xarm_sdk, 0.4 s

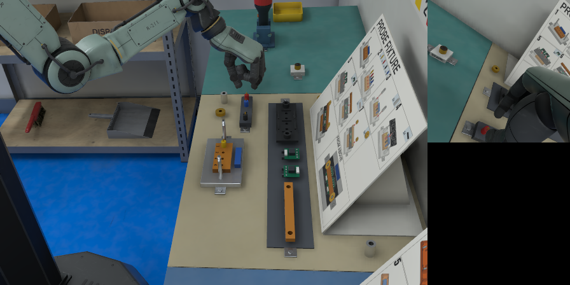R 448 473 68, 0 0 -100, 99 12 0, 10, tips 20 36 148, 21 77 150, 8 52 89, -14 49 80. Camera 841 -585 771, -34 71 -62, 92 37 -8
arm.set_servo_cartesian([447.9, 472.9, 67.8, 180.0, -0.1, 96.6])
arm.set_gripper_position(73)
arm.move_thumb(19.6, 35.5, 148.4)
arm.move_index(20.6, 77.2, 149.9)
arm.move_middle(7.5, 51.9, 89.1)
arm.move_ring(-13.6, 48.7, 79.9)

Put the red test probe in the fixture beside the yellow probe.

arm.set_servo_cartesian([448.2, 472.1, 36.2, 179.9, -0.2, 96.6])
arm.set_gripper_position(70)
arm.move_thumb(19.5, 35.8, 148.3)
arm.move_index(20.0, 77.4, 149.8)
arm.move_middle(7.4, 52.1, 89.3)
arm.move_ring(-13.6, 49.1, 79.4)
